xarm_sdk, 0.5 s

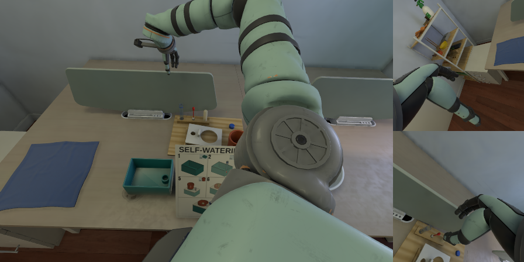R 519 -540 1110, -1 1 -100, 33 -94 -1, 43, tips 13 12 105, 18 67 106, 3 67 105. L 384 410 1393, 0 0 -100, -100 0 0, 81, tips 13 10 103, 18 -89 104, 3 -90 105. Base. Head -54 48. Camera 55 -64 1482, 37 -54 -75, -81 -59 3
right.set_servo_cartesian([518.7, -540.4, 1110.4, -179.5, 0.4, 19.5])
right.set_gripper_position(452)
right.move_thumb(12.7, 11.6, 104.5)
right.move_index(17.7, 67.1, 105.5)
right.move_middle(3.4, 67.0, 105.3)
left.set_servo_cartesian([384.2, 409.5, 1393.0, -179.9, 0.2, -90.1])
left.set_gripper_position(850)
left.move_thumb(12.7, 10.4, 103.3)
left.move_index(17.8, -89.1, 104.3)
left.move_middle(3.4, -89.5, 105.2)
base.move(0.0, 0.0, 0.0)
head.move(-53.7, 47.6)

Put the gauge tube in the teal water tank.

right.set_servo_cartesian([523.6, -586.2, 999.2, -179.8, 0.0, 19.7])
right.set_gripper_position(456)
right.move_thumb(12.8, 11.3, 104.6)
right.move_index(17.7, 67.2, 105.5)
right.move_middle(3.5, 67.2, 105.3)
left.set_servo_cartesian([384.4, 409.8, 1392.7, -180.0, 0.2, -90.1])
head.move(-53.5, 47.6)
